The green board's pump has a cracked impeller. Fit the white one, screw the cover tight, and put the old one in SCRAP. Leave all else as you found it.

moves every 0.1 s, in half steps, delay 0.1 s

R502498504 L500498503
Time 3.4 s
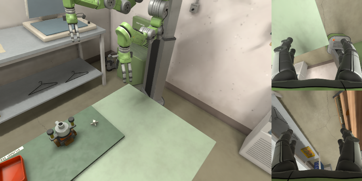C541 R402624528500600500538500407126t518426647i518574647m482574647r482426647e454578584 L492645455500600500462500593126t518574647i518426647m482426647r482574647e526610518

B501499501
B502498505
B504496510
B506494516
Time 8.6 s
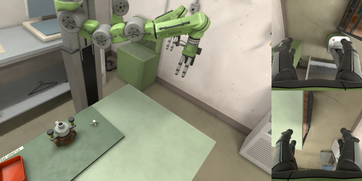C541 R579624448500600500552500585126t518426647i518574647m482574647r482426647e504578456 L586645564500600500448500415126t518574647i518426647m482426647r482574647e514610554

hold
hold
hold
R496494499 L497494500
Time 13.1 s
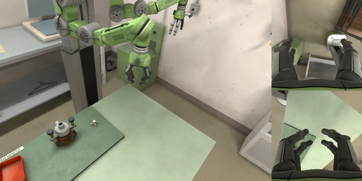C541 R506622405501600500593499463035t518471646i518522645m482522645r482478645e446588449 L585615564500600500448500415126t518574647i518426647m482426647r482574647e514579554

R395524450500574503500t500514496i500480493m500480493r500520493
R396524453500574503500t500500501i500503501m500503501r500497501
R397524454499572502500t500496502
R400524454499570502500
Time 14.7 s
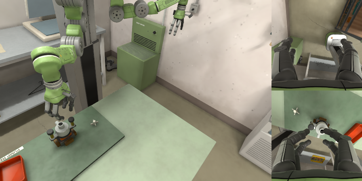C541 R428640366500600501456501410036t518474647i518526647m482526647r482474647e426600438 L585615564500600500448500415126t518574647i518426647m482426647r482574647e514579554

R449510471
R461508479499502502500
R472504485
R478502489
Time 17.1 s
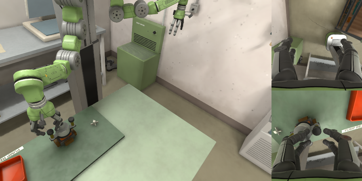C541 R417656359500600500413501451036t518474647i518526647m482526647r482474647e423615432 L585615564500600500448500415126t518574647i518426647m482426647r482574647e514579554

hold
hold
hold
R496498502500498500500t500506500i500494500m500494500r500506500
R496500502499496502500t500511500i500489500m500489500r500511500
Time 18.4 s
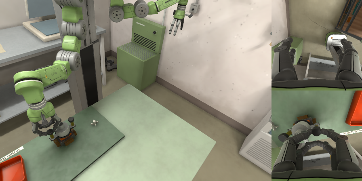C541 R416657358500600500423500436019t519483645i518517646m482505641r482495641e423615432 L585615564500600500448500415126t518574647i518426647m482426647r482574647e514579554

R491496489498412499500
R490496486500390500500
R494498484500378500500
R498498482500376500500
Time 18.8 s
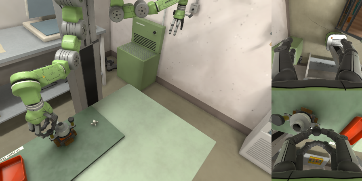C541 R414656356500600500480500402019t519483646i518517646m482505641r482495641e422612430 L585615564500600500448500415126t518574647i518426647m482426647r482574647e514579554

R503498482500376500500
R507498483500376500500
R510498485500376500500
R514498488500376500500
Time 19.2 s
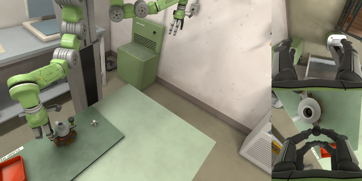C541 R415656352500600500564500423019t519483646i518517646m482505641r482495641e422609427 L585615564500600500448500415126t518574647i518426647m482426647r482574647e514579554

R516498492500376500500
R518498496500378500500
R516498499500386500500
R513498502500402500500
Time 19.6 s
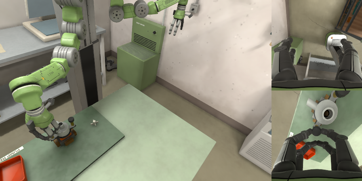C541 R418656351500600500600500500019t519483646i518517646m482505641r482495641e424606427 L585615564500600500448500415126t518574647i518426647m482426647r482574647e514579554

R508498503500440500500
hold
hold
hold
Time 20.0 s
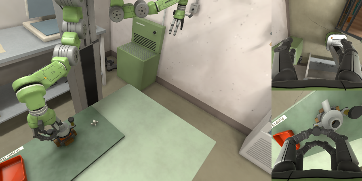C541 R420656351500600500593500536019t519483646i518517646m482505641r482495641e424605427 L585615564500600500448500415126t518574647i518426647m482426647r482574647e514579554

R500498500500502500500t500516493i500476490m500485492r500515492
R498498499500506500500t500499500i500499500m500499500r500501500
R497498500500510500500i500501500m500501500r500499500
R496500499500518500500t500499500i500501500m500501500r500499500
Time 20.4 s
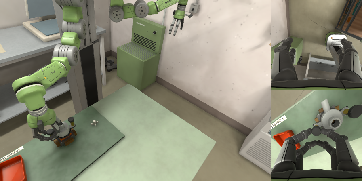C541 R420656351500600500595500532023t519480646i518519647m482507642r482493642e424605427 L585615564500600500448500415126t518574647i518426647m482426647r482574647e514579554

R491500499500548500500t500499499i500501499m500501499r500499499
R486500500500580500500t500498500i500502500m500502500r500498500
R480500503500606500500t500495500i500505500m500510502r500490502
R481498506498618499500i500504500m500513503r500487503
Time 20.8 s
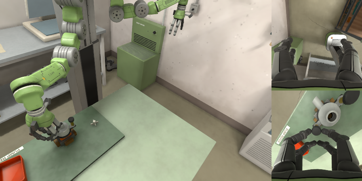C541 R418656350500600500598500482028t519478646i518522646m482510642r482490642e423607426 L585615564500600500448500415126t518574647i518426647m482426647r482574647e514579554

R483498510498622499500t500498500m500512503r500488503
R485498514500624500500m500508503r500492503
R486498517500624500500m500505502r500495502
R489498519500624500500
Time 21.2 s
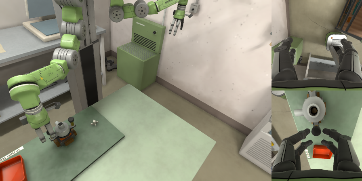C541 R415656353500600500549500413033t519475646i518524646m482522646r482478646e422611428 L585615564500600500448500415126t518574647i518426647m482426647r482574647e514579554

R495500521500624500500
R501500520500624500500
R503500520500624500500
R506500519498622499500
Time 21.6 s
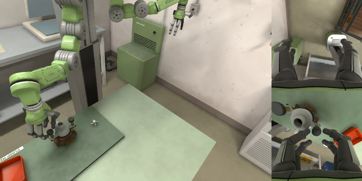C541 R414656357500600500462500407033t519475646i518524646m482523646r482477646e422615430 L585615564500600500448500415126t518574647i518426647m482426647r482574647e514579554

R508500516498614499500
R509498511500598500500
R505498506500560500500t499500500
hold
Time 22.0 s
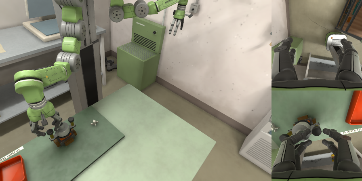C541 R416656359500600499413499451033t519476646i518524646m482523646r482477646e423618432 L585615564500600500448500415126t518574647i518426647m482426647r482574647e514579554

R499500502
hold
Rt500502500i500498500m500498500r500503500
R499498502501498498500t500507500i500492500m500492500r500508500
R499498502501496498500i500495500m500495500r500505500
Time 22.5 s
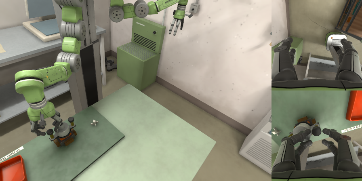C541 R416656359500600500413500451028t518478646i518522646m482521647r482479647e423618432 L585615564500600500448500415126t518574647i518426647m482426647r482574647e514579554

R497500500501494498500t500504499i500494498m500493498r500506498
R497500500500488500500t500507497i500487495m500488495r500512495
R494500498500462500500t500512495i500480492m500482492r500518492
R492498494500430500500i500482493m500486494r500514494
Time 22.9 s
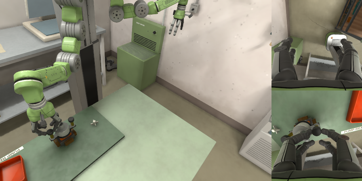C541 R416656358500600500420500440021t518482646i518519646m482508642r482492642e423617431 L585615564500600500448500415126t518574647i518426647m482426647r482574647e514579554

R490498490500402500500t500513496i500481493m500491497r500509497e499480492
R489498487500386500500i500481493
R492498484500378500500
R496498482498376499500t500513495
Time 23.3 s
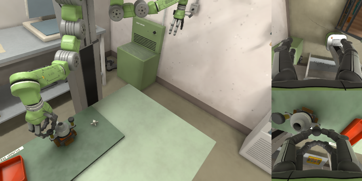C541 R414656356500600501484501401021t518482646i518518646m482506642r482494642e422613429 L585615564500600500448500415126t518574647i518426647m482426647r482574647e514579554

R501498481498376499500
R504498483500376500500
R509498484500376500500
R512498486500376500500
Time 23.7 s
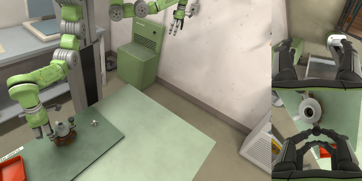C541 R415656352500600501567500426021t518482646i518518646m482506642r482494642e422610427 L585615564500600500448500415126t518574647i518426647m482426647r482574647e514579554

R514498490498376499500
R516498494500376497500
R517498497501378498500
R516498502500388500500
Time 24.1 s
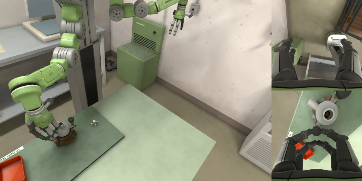C541 R419656351500600501600500505021t518482646i518518646m482506642r482494642e423607426 L585615564500600500448500415126t518574647i518426647m482426647r482574647e514579554

R510498503498428499500
R504498501498472499500
hold
hold
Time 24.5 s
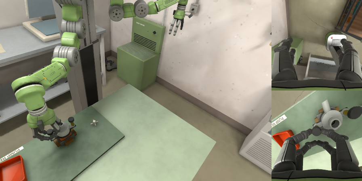C541 R420656351500600500593500536021t518482646i518518646m482506642r482494642e424606427 L585615564500600500448500415126t518574647i518426647m482426647r482574647e514579554

R497500500500504500500t500507498i500490497m500496499r500504499
R497500500500506500500t500499500i500499500m500499500r500501500
R497500500500510500500i500501500m500501500r500499500
R496500499500520500500t500498500i500501500m500502500r500498500
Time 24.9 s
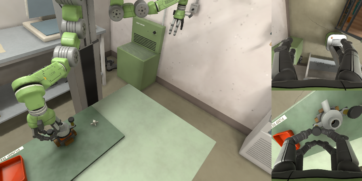C541 R420656351500600500594500533024t518480646i518519647m482507643r482493643e424606426 L585615564500600500448500415126t518574647i518426647m482426647r482574647e514579554

R491500499500548500500t500498500i500502500m500502500r500498500
R486498500500580500500t500498500i500503500m500503500r500497500
R482498502500604500500t500496500i500504500m500510502r500490502
R481500506500618500500t500498500m500512503r500488503
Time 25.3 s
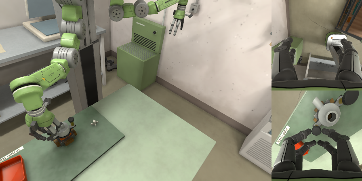C541 R418656350500600500599500483030t518477647i518522647m482511643r482489643e423608426 L585615564500600500448500415126t518574647i518426647m482426647r482574647e514579554

R482500512500624500500m500511503r500489503
R484498513500624500500m500507502r500493502
R487498515500624500500m500504501r500496501
R490498517500624500500m500503500r500497500
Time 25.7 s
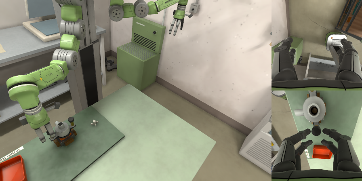C541 R415656353500600500549500413032t518476647i518524647m482522646r482478646e422611427 L585615564500600500448500415126t518574647i518426647m482426647r482574647e514579554

R495500521500624500500m500502500r500498500
R499500522500624500500
R502498521502624501500
R507498517502622501500
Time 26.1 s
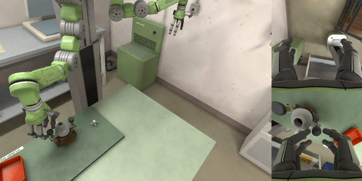C541 R414656357500600500463500407032t518476647i518524647m482524646r482476646e422615430 L585615564500600500448500415126t518574647i518426647m482426647r482574647e514579554

R510498514500614500500
R509500511500598500500
R505500506500560500500
hold
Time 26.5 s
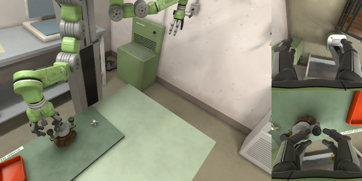C541 R416656359500600500413501450032t518476647i518524647m482524646r482476646e423618431 L585615564500600500448500415126t518574647i518426647m482426647r482574647e514579554

R499498502
hold
Rt500503500i500497500m500498500r500502500
R499498502500498500500t500508500i500492500m500492500r500508500
R496498502500496500500t500503500i500497500m500498500r500502500
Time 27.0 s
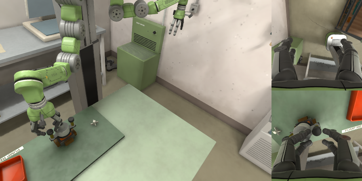C541 R416656359500600500413500451026t518479647i518521647m482522646r482478646e423618431 L585615564500600500448500415126t518574647i518426647m482426647r482574647e514579554

R496500502500494500500t500505499i500493498m500493498r500507498
R497500500500488500500t500509496i500486494m500487495r500513495
R494500498500462500500t500514494i500480492m500481493r500519493
R491498496500432500500m500486495r500514495
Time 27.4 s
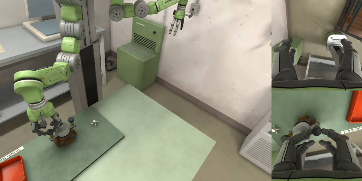C541 R416656359500600500420500440021t518482646i518518646m482508642r482492642e423617431 L585615564500600500448500415126t518574647i518426647m482426647r482574647e514579554

R488498489500402500500t500514495i500480493m500492497r500509497
R490498486500386500500r500506498
R492496484498378499500i500481493
R497498483498376499500
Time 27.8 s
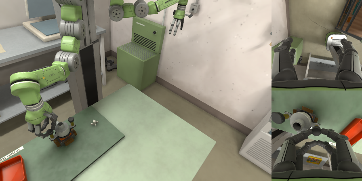C541 R414656356500600500484500401020t519482646i518518646m482506642r482494642e422615429 L585615564500600500448500415126t518574647i518426647m482426647r482574647e514579554

R501498481500376500500
R504498483500376500500
R508498486500376500500
R513498489500376500500
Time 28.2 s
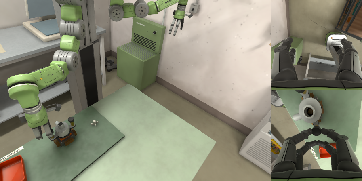C541 R415656352500600500567500426020t519482646i518518646m482506642r482494642e422611426 L585615564500600500448500415126t518574647i518426647m482426647r482574647e514579554

R516498492500376500500
R516498494501376498500
R517498500501378498500
R517498504500388500500
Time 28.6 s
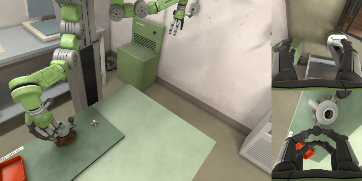C541 R419656350500600501600500505020t519482646i518518646m482506642r482494642e423609426 L585615564500600500448500415126t518574647i518426647m482426647r482574647e514579554

R509498504500428500500
R503498502500472500500
hold
hold
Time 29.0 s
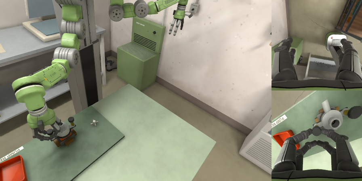C541 R420656351500600500593500536020t519482646i518518646m482506642r482494642e424608426 L585615564500600500448500415126t518574647i518426647m482426647r482574647e514579554

hold
hold
R499496502
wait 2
R499496502500502500500t500511496i500485495m500495498r500505498
R499496502500504500500t500504499i500495499m500498500r500502500
R497496500500510500500t500499500i500501500m500501500r500499500
R496498502500518500500t500499500m500501500r500499500
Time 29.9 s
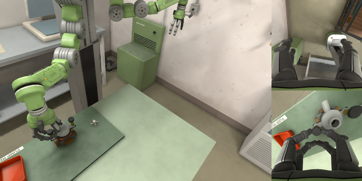C541 R420656351500600500594500534022t519481647i518519647m482507642r482494643e424608426 L585615564500600500448500415126t518574647i518426647m482426647r482574647e514579554

R492498501500548500500t500498500i500501500m500502500r500498500
R487498501500580500500t500498500i500502500m500502500r500498500
R482498502498604499500t500496500i500505500m500508501r500492501
R481500506500616500500i500504500m500511503r500488503
